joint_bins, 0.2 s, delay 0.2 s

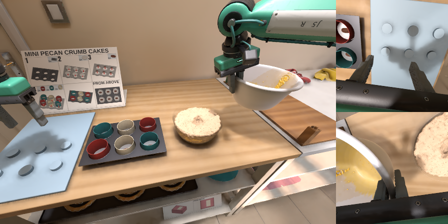R joints 134 38 -112 103 -69 103 -129, 537 -238 1044, 6 -32 -95, -10 94 -32, 11. L joints 138 74 -110 119 115 -107 51, 419 386 1008, 0 0 -100, -8 100 0, 71. Torso joints 452. Base. Head -1 38. Camera 140 -1 1256, 79 -2 -62, -2 -100 0

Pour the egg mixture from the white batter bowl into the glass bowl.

118 132 123 139 115 120 133 0 128 128 128 128 128 128 128 163 128 128 128 128 128 128
